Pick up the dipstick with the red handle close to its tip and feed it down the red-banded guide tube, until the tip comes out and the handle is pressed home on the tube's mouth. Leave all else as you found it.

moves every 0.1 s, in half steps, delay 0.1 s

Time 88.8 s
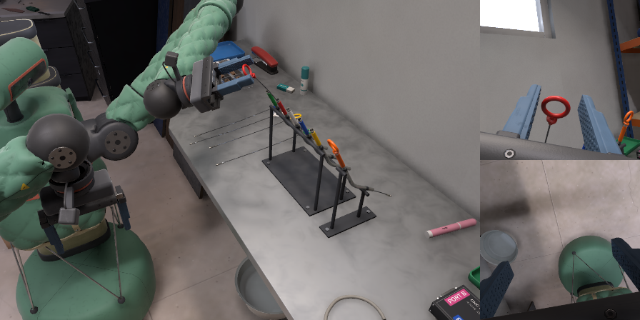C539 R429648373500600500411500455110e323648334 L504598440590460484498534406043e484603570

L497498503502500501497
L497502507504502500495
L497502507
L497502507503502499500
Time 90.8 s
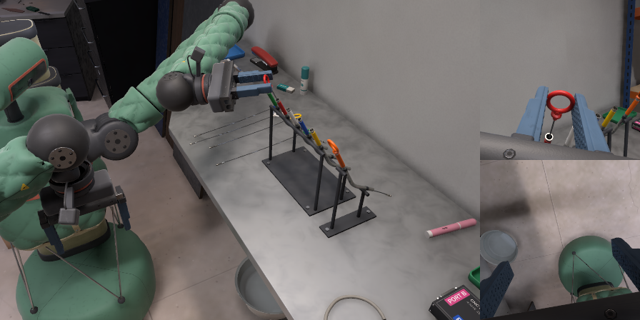C539 R429648373500600500411500455110e323648334 L515609445598483486491527404028e493618575

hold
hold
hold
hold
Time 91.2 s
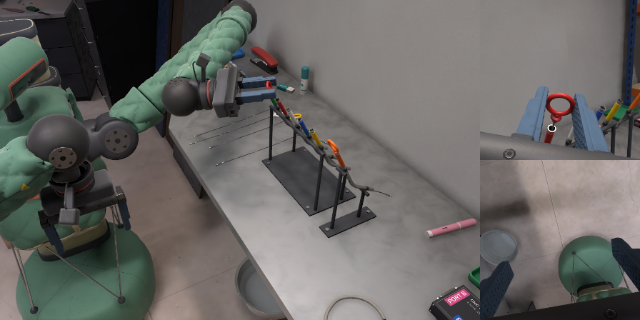C539 R429648373500600500411500455110e322648334 L516612446598483486491527404028e494620575

Le497494497
Le480474500
Le464454502
Le461446501
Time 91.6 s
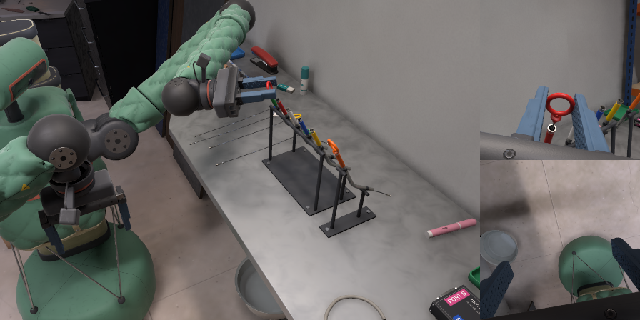C539 R429648373500600500411500455110e323648334 L517612446598483486491527404028e492618576

Le460448498
Le458450497
Le472466495
hold
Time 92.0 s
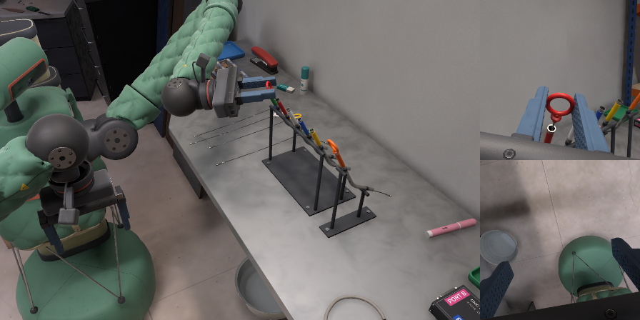C539 R429648373500600500411500455110e323648334 L516612446598483486491527404028e482607577

hold
hold
hold
hold
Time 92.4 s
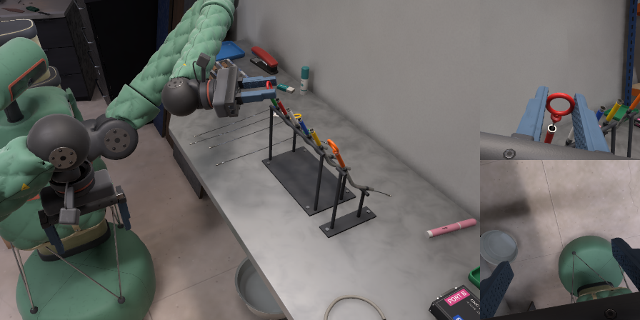C539 R429648373500600500411500455110e323648334 L517612446598483486491527404028e480605577

L499498502
L501502503
L503506503499500502500
L503506503
L503506503501500503500
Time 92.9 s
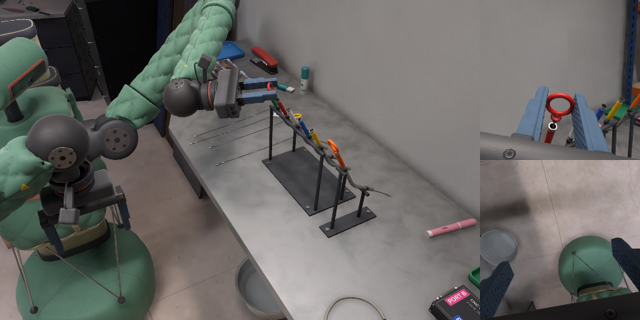C539 R429648373500600500411500455110e323648334 L517613446598484486491526404028e481606578

L501506503
L501506503
L503506503
L503506503
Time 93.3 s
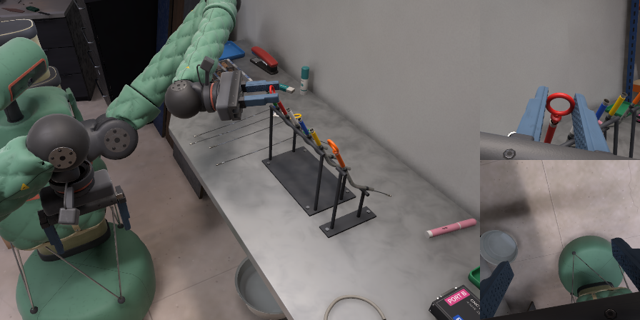C539 R429648373500600500411500455110e323648334 L518615446598485486490527404028e482608578

L500504504
L500504504
L501506503
L501508503499498502500
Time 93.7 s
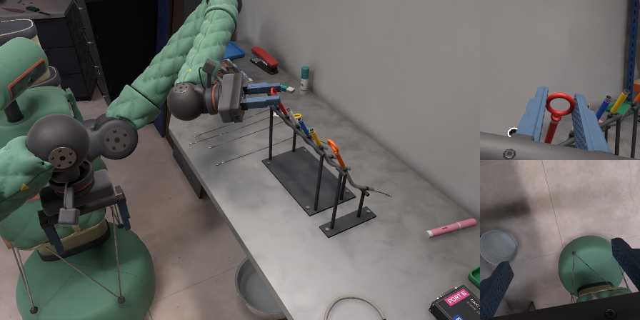C539 R429648373500600500411500455110e323648334 L519617447598484486490527404028e483609579

L503510503
L499498502500500500500
hold
hold
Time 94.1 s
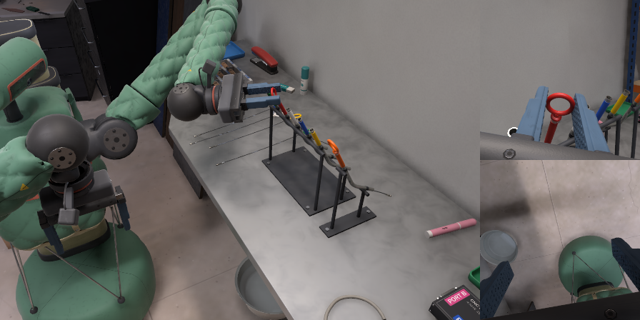C539 R429648373500600500411500455110e323648334 L519617447598484486490526404028e483609579

hold
hold
hold
L497496501
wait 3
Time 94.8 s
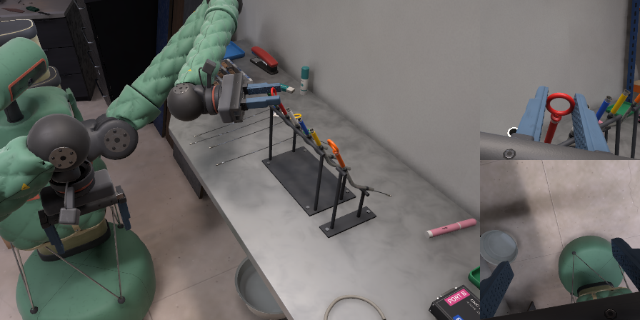C539 R429648373500600500411500455110e323648334 L519617447598484486490526404028e483609579

L497496501500500500516
hold
hold
hold
L495498502500500500506
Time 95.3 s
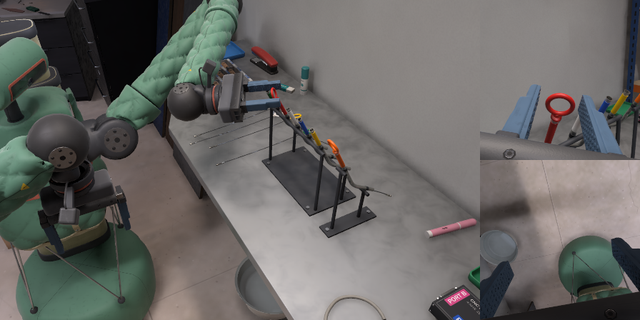C539 R429648373500600500411500455110e323648334 L519617447598484486490526404044e483609578

L483500504
L465502505501498503513
L442500508500498504500
L421498512501498507513e483470484
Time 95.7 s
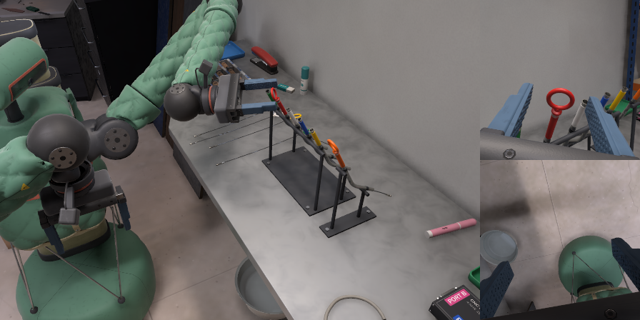C539 R429648373500600500411500455110e323648334 L516618447598485486491527404063e483608578

L406492516502496516500e473460482
L403486517502492525504e469456480
L426486514502492525500e477466482
L449488508501494518500e485474485
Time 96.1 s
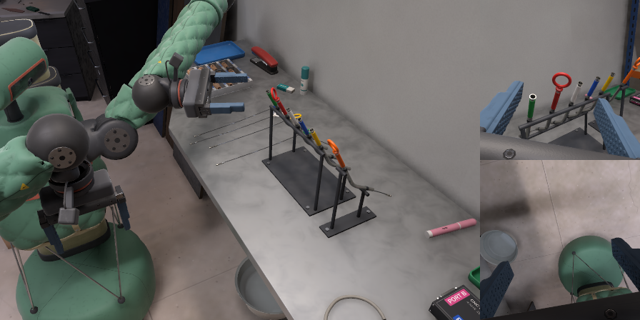C539 R429648373500600500411500455110e323648334 L498617450599496489491527404080e477601576

L476494505501498509500e495486487
hold
L497496501
hold
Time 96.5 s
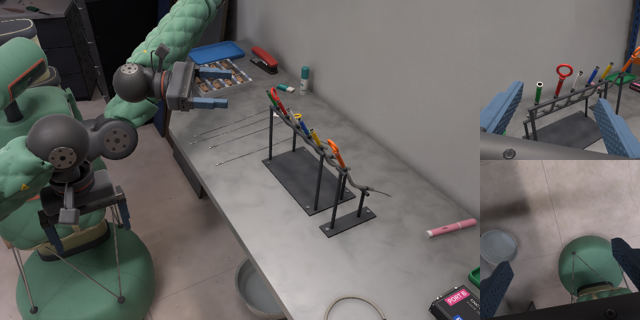C539 R429648373500600500411500455110e323648334 L491616451600505492491527404080e474598575

hold
hold
hold
hold
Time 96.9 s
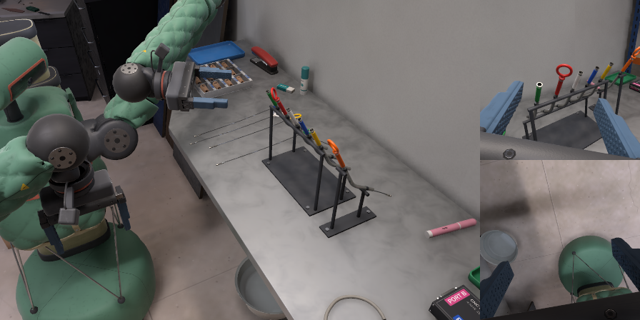C539 R429648373500600500411500455110e323648334 L491616451600505492490527404080e474597575

hold
hold
hold
hold
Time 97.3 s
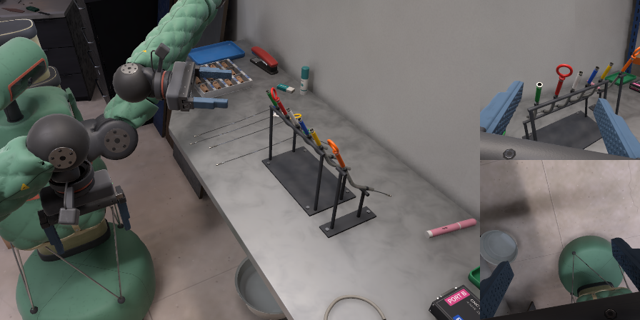C539 R429648373500600500411500455110e323648334 L491616451600505492490527404080e474597575

hold
hold
hold
hold
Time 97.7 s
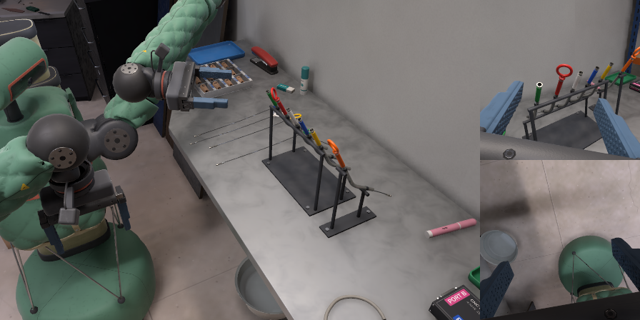C539 R429648373500600500411500455110e323648334 L491616451600505492490527404080e474597575

done
